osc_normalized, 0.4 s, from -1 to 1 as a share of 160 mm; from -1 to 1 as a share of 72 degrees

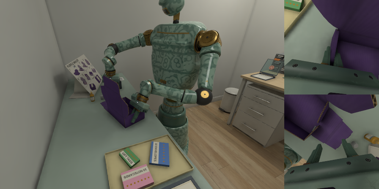R 477 -180 904, 2 -1 -100, 77 -63 2, 63. L 514 95 834, 57 -1 -82, -2 -100 0, 9. Base. Camera 865 596 1314, -58 -67 -46, -76 65 -1

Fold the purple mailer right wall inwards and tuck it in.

[0.029, -0.205, -0.136, -0.009, -0.052, -0.393, -0.14, 0.000, 0.101, 0.000, 0.000, 0.000, 0.000, 0.99, 0.000, 0.000, 0.000]
